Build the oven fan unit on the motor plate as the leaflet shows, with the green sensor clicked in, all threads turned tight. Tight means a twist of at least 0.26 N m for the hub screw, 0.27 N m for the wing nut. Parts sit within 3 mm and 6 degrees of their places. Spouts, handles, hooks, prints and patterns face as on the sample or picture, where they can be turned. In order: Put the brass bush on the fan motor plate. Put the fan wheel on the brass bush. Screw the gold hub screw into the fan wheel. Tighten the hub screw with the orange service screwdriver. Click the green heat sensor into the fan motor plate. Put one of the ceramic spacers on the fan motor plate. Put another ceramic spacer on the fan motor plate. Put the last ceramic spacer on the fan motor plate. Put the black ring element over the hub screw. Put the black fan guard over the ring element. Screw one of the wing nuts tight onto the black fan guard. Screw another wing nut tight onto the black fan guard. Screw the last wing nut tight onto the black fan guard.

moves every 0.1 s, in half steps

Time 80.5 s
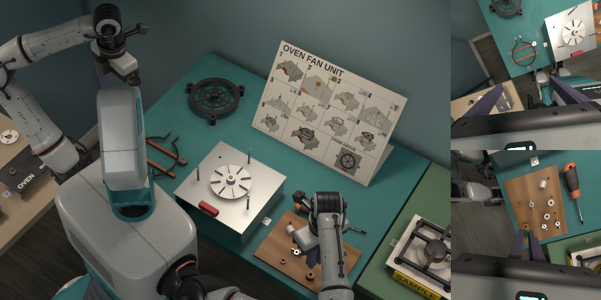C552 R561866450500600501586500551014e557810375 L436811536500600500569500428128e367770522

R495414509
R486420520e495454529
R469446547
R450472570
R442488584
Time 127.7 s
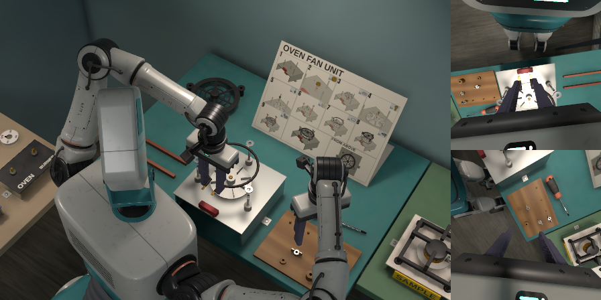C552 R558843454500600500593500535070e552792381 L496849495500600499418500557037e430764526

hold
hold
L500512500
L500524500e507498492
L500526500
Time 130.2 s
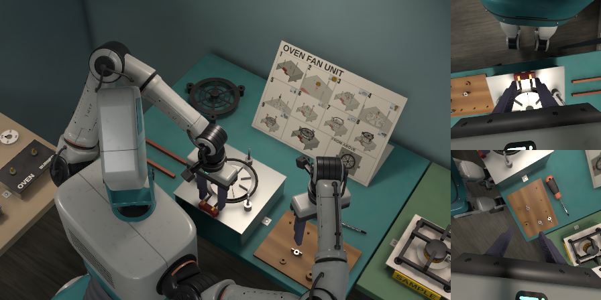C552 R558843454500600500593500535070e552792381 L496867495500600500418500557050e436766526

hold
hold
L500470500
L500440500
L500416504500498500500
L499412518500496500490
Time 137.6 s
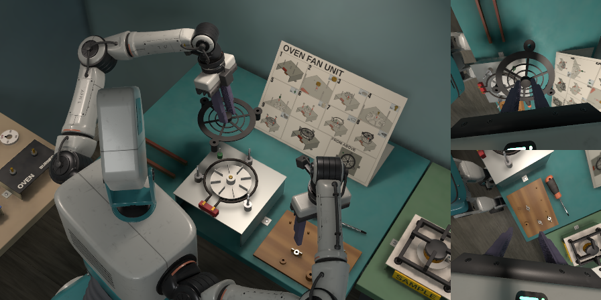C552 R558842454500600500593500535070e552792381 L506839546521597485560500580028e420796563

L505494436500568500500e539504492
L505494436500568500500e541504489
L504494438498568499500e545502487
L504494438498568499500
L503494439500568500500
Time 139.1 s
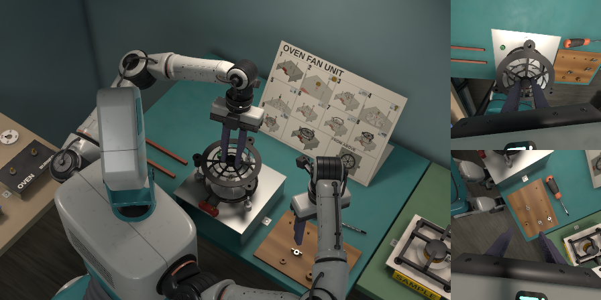C552 R558842454500600500593500535070e552792381 L508843512491596475593500464028e447800554

L500500500
L499508502500502500500
L499516502
L499516502
L500512500
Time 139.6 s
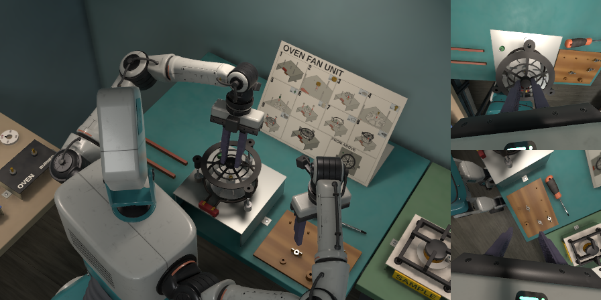C552 R558842454500600500593500535070e552792381 L508846512490596476593500464028e447801555

hold
hold
hold
L500516500
L500532500
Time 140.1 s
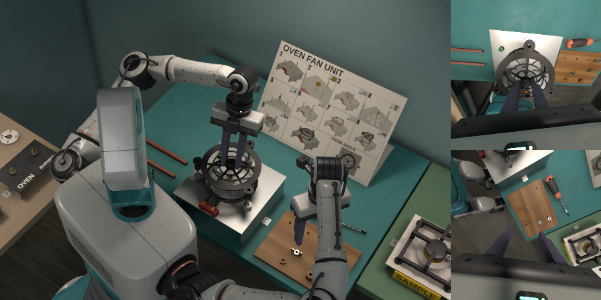C552 R558842454500600500593500535070e552792381 L508847512491597476593500464028e447803555

L499536502
L500532500
L500524500
L500514500
hold
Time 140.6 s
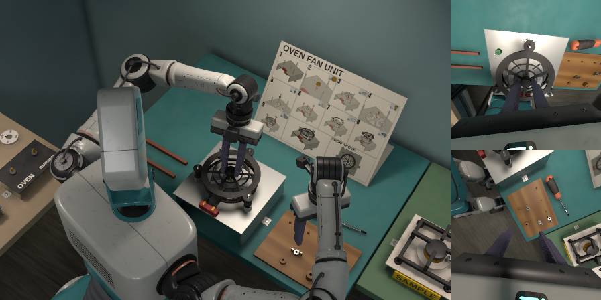C552 R558842454500600500593500535070e552792381 L508856512490597476593500464028e447807557

L500500500
hold
hold
L500500500500500500512
hold
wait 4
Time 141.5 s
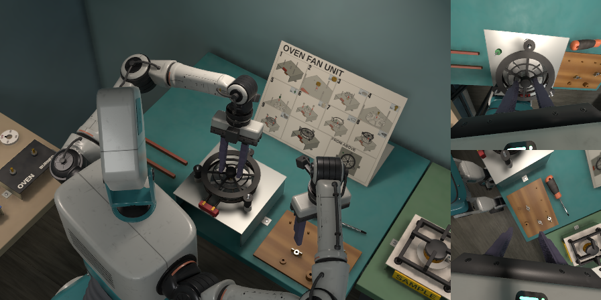C552 R558842454500600500593500535070e552792381 L508856512490597476593500464040e447807557

R497524510500486500460e502500504 L492472509500500500530
R492552521500468500460e507506511 L482448524
R489572531500456500460e517516519 L465456553
R488586537500448500500e522520526 L448478578
R486592540501444498500e521520531 L438488587e425490530
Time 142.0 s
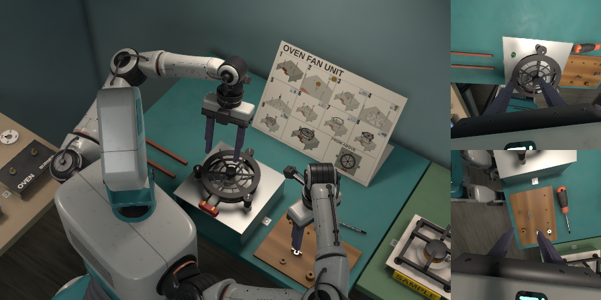C552 R556855459500600500581500559064e555795386 L502848520491597476593500464070e438804561

R486590536503446499470e520522533 L437490589e422484524
R489580531502454501500e519520532 L437490589e425486519
R492570526502464501500e516518528 L437490589e430486513
R494550515500478500500 L437490589e434484506
R497530505 L440490588e437482501
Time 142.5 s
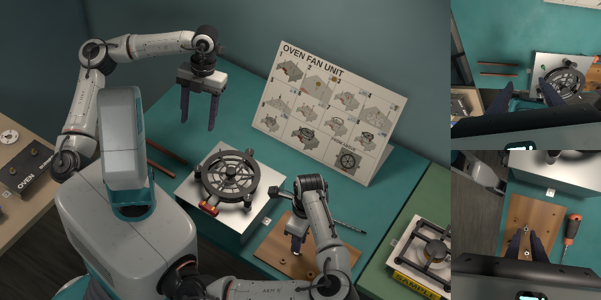C552 R553878468500600499548501588023e560800394 L483845548491596475593500464070e417800566

R500514500503500499500 L437490589e445486499
L438492587e452484495
L446492577e461480491
L455492566e473486494
L469496547
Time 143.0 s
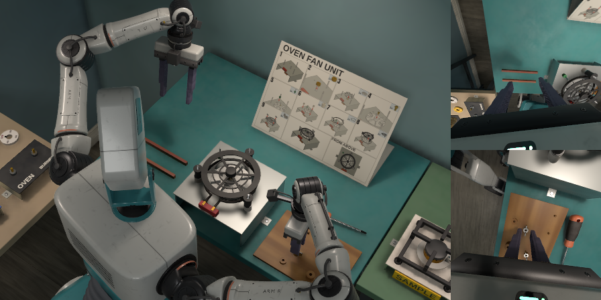C552 R553880468500600500547500588023e560800394 L467843570491596475593499464070e404796565

L482498527
L490500513
L498500503
hold
hold
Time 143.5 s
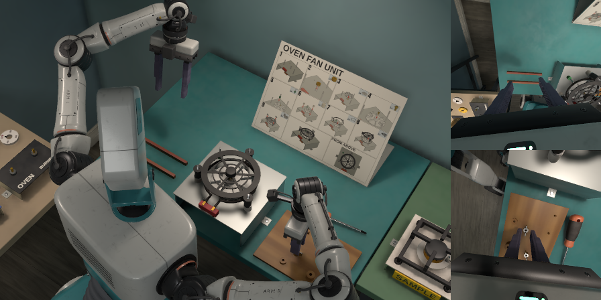C552 R553880468500600500548500588023e560800394 L464842574490597476593500464070e403797565

R500514500500500500492
R500528500
R500528500
R500520500
R500510500
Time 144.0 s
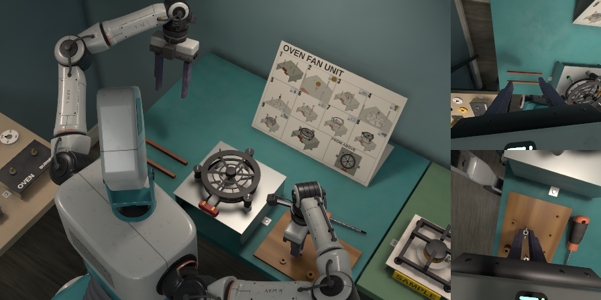C552 R553886468500600500548500588015e561802395 L465842574490597476593500464070e403797565

hold
R500500500
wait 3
R500500500500500500485
hold
hold
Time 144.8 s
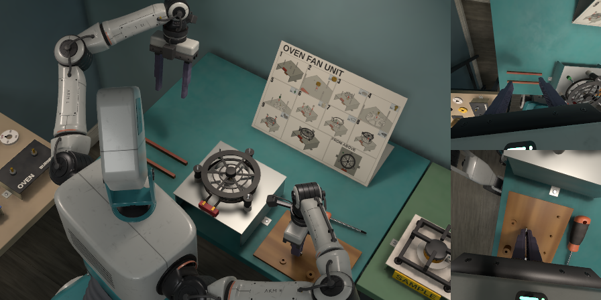C552 R553886468500600500548500588003e561803395 L465842574490597476593500464070e403797565

hold
hold
hold
R500470500
R500440500
R500422500e486472496
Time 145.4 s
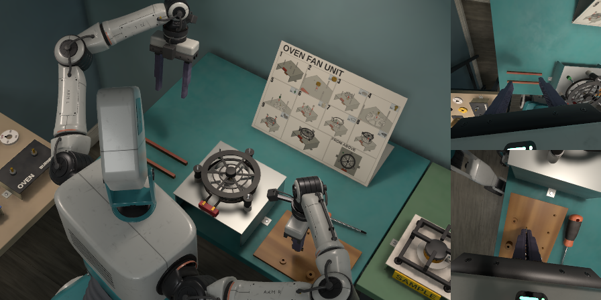C552 R553877468500600501548499588003e560801394 L465842574490597476593500464070e403797565

R500416500e483466497
R500412500
R499412502
R493414505497502501500
R484418512497504501500e480462519
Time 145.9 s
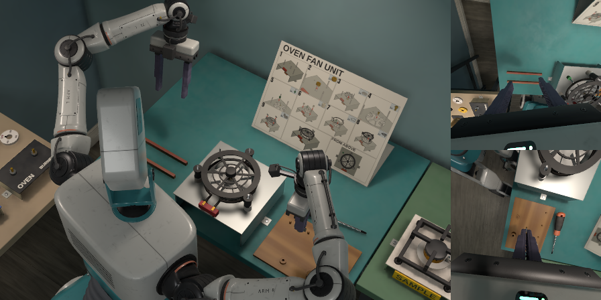C552 R552853469500600500548500587003e556793394 L465842574490597476593500464070e403797565

R457442531500512500500e478456534
R430470550500522500500e477456551
R417488560500526500500e476456565
R412496565500526500500e472460569
R412500565502526501500e468462572
